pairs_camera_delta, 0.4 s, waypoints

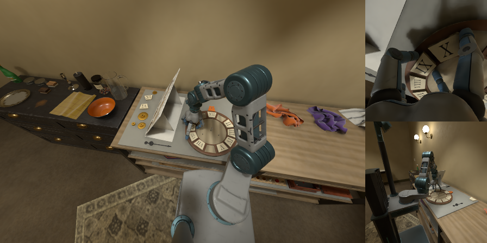R 65 26 825, -2 59 81, 93 31 -20, 54, tips 0 -37 158, 103 0 153, 0 36 157, -103 0 153. Base. Head 10 55. Camera 1558, 0 -57 -82

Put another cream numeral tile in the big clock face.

position x=+0 y=-4 z=-5 rotation rx=+0.0 ry=+0.0 rz=+0.0 grip=+3 thumb thumb_x=+0 thumb_y=-2 thumb_z=+0 index index_x=-1 index_y=+0 index_z=+0 middle middle_x=+0 middle_y=+1 middle_z=+0 ring ring_x=+0 ring_y=+0 ring_z=+0 | base forward=+0 left=+0 turn_left=+0.0
